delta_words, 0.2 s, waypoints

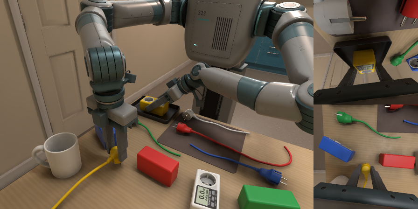R -92 386 403, 3 100 6, 80 1 -59, 36. L 3 405 715, -65 68 33, -45 0 -89, 60. Camera 434, 3 49 87, 100 -5 0

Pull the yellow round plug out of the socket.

R right 1 open 20 L right 1 down 1 away 1 tipaway 0 open 18
